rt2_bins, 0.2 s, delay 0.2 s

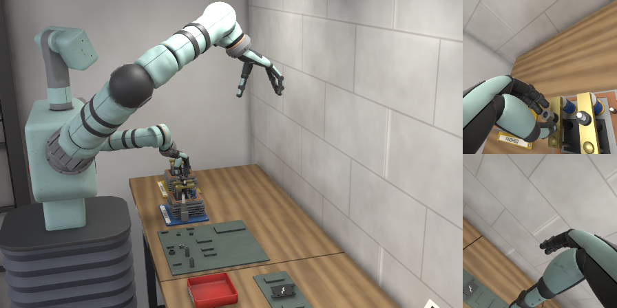R 484 -282 1465, 0 0 -100, 100 0 0, 81, tips 13 -10 103, 18 89 104, 3 90 105. L 377 392 1025, 0 -1 -100, -76 -65 1, 21, tips 13 -22 104, 20 -56 105, 5 -56 105. Base. Camera 85 -1640 1756, 22 93 -30, 97 -24 -3

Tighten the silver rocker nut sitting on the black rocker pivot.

0 127 128 128 128 128 128 0 128 128 128 128 128 128 128 128 128 128 128 128 128 128 128 188 128 128 128 128 128 128 128 128 128 128 128 128
